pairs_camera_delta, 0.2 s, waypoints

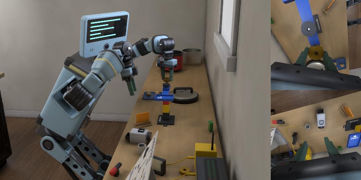R -11 4 1473, 24 93 29, 17 -33 93, 52. L 190 -70 1825, 4 93 36, -78 -20 60, 44. Base. Camera 792, -3 -94 -33

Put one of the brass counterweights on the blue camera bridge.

R: position x=+0 y=+0 z=+0 | L: position x=+1 y=+4 z=+2 rotation rx=-0.1 ry=+0.0 rz=+0.0 grip=-11 | base forward=+0 left=+0 turn_left=+0.0
